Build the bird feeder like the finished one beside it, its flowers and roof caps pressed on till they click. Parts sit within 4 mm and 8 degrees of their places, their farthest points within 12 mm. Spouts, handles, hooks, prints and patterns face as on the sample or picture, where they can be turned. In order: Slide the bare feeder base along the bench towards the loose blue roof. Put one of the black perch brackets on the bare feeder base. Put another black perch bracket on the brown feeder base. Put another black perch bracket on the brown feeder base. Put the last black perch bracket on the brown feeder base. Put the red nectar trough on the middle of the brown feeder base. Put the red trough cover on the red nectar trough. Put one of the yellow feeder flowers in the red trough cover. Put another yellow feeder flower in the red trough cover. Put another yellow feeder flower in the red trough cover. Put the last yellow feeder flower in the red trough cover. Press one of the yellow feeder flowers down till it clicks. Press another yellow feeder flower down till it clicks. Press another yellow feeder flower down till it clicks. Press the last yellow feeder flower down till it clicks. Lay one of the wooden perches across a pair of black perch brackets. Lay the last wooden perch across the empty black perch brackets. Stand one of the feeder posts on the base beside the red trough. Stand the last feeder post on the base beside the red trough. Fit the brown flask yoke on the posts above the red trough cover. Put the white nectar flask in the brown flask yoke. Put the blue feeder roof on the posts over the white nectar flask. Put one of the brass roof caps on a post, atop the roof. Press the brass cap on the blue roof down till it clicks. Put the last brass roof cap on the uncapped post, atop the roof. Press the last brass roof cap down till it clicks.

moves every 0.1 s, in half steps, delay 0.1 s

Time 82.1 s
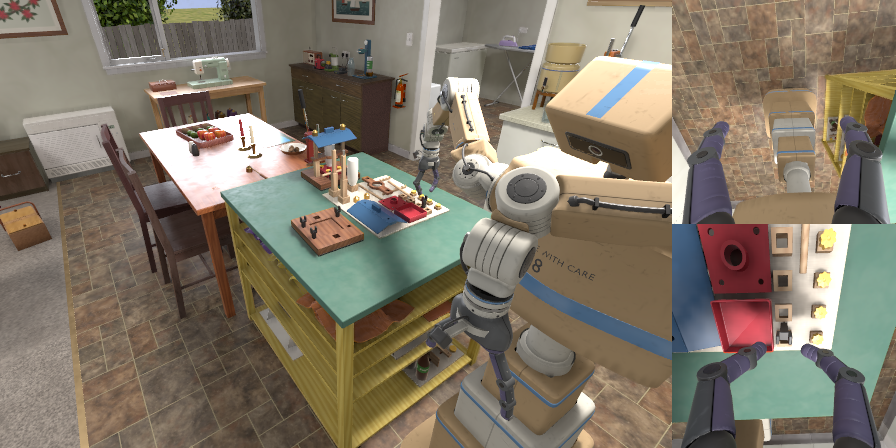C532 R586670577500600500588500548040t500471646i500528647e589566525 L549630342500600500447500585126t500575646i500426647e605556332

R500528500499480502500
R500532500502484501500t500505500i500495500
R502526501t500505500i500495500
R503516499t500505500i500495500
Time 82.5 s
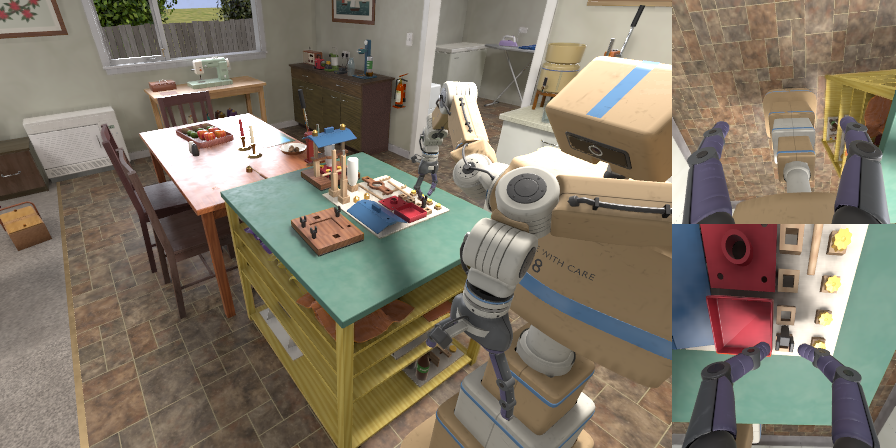C532 R586675577500600500583500556031t500476646i500523647e588570527 L549630342500600500447500585126t500575646i500426647e605556332

R504508500t500505500i500495500
Rt500505500i500495500
Rt500505500i500495500
Rt500505498i500491497
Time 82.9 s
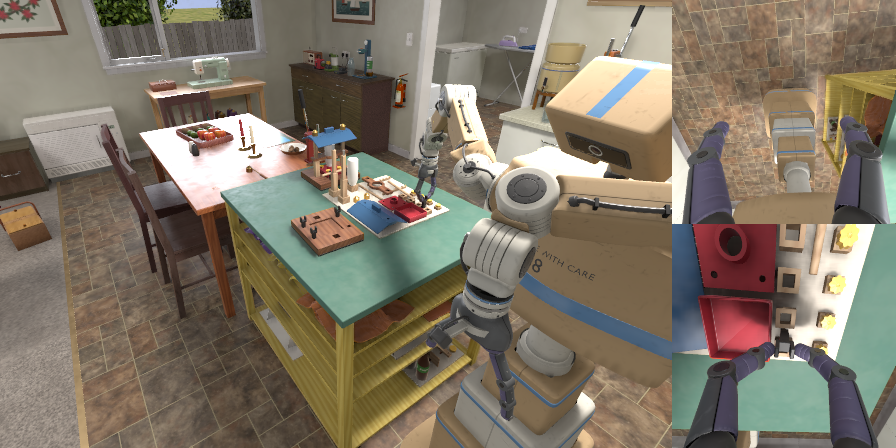C532 R586678577500600500582500557021t500482646i500519647e588571528 L549630342500600500447500585126t500575646i500426647e605556332

Rt500515493i500477489
Rt500523488i500465480
R503498499t500525487i500463479
R503496499t500526487i500463479
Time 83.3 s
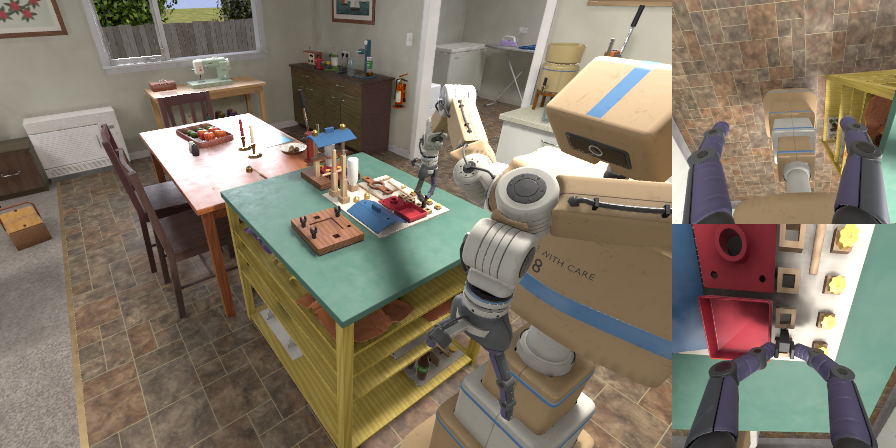C532 R586678577500600500583500556017t500484646i500517646e588571528 L549630342500600500447500585126t500575646i500426647e605556332

R503484499t500525487
R499468497
R488450491
R474440485
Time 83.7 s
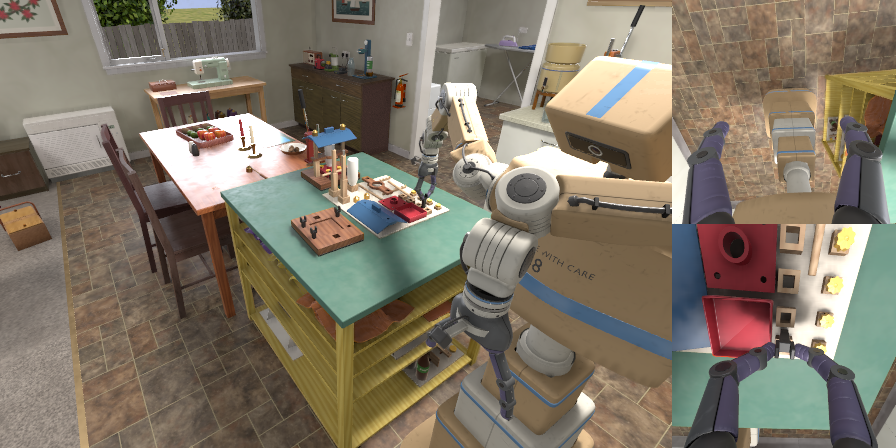C532 R586675577500600500583500556016t500484645i500517646e588569527 L549630342500600500447500585126t500575646i500426647e605556332

R443446471498502499500e477458476
R416460458497504501500e469462475
R403472451
R401478450500502500500
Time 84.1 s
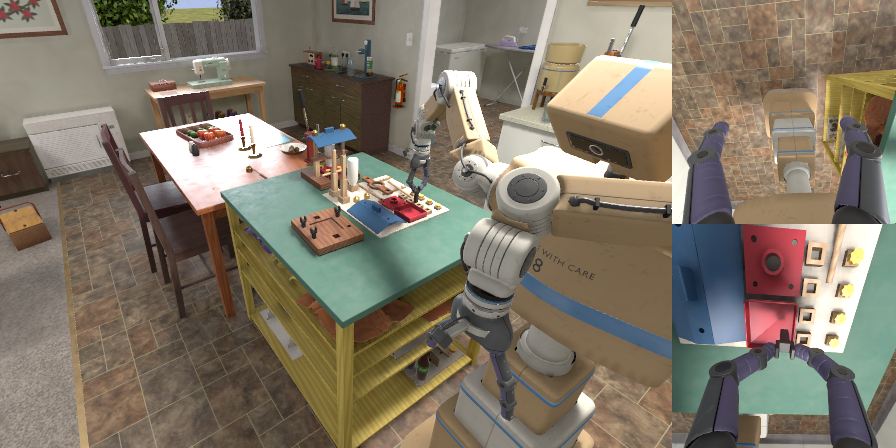C532 R574664571500600500583500555016t500484645i500517646e583560521 L549630342500600500447500585126t500575646i500426647e605556331

R400484448500502500500
R400488448499504502500
R400490448
R399492450499502502500
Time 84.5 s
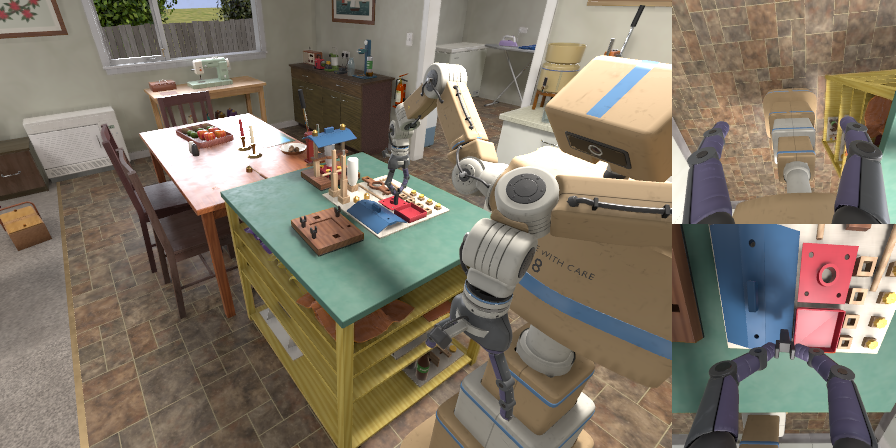C532 R552661560500600501584499554016t500484645i500517646e574555516 L548630342500600500447500585126t500575646i500426647e605556331

R399496450499502502500
R398500449499504502500
R398506449
R400510450499502502500
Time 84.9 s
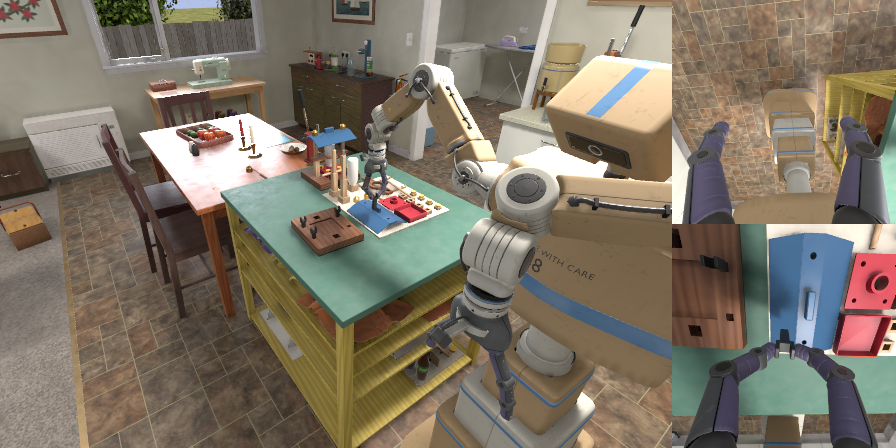C532 R530661550500600500585500552016t500484645i500517646e563555513 L549630342500600500447500585126t500575646i500426647e605556331

R417516459499502502500
R434522465499502502500
R461524478
R485522490
